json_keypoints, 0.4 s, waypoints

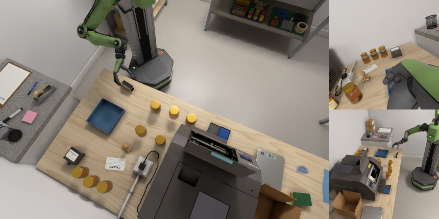R 484 -407 212, 79 11 -61, 12 -99 -2, 74, tips 15 2 125, 21 92 125, 4 91 126, -13 92 122. Base. Camera 1104 -498 1172, -31 18 -94, 56 83 -2
{"arm": {"points": [389.4, -419.8, 284.9, 477.8, -360.1, 212.5, 489.5, -453.7, 211.0], "thumb": [14.8, 2.0, 124.7], "index": [20.9, 91.8, 125.4], "middle": [3.6, 90.8, 125.8], "ring": [-12.7, 91.7, 121.7]}, "base": [0.0, 0.0, 0.000]}

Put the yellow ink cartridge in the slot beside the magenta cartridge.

{"arm": {"points": [391.0, -418.4, 284.8, 479.5, -358.8, 212.3, 491.0, -452.6, 210.9], "thumb": [14.9, 2.1, 124.7], "index": [21.4, 91.8, 125.5], "middle": [3.7, 91.0, 125.8], "ring": [-12.7, 91.9, 121.7]}, "base": [-32.0, 1.6, -0.103]}
